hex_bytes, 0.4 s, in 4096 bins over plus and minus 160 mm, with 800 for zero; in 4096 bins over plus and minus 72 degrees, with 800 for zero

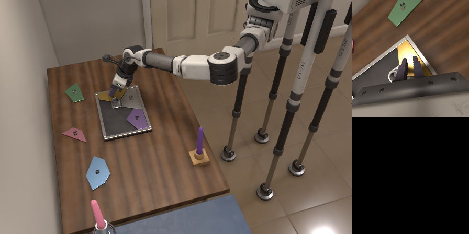R -266 990 1081, -48 87 6, 13 0 99, 15. Base. Camera 1030, 0 73 69, 100 0 0

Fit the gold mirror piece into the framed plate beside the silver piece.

7DD7F683A8038017FAFF8800800800
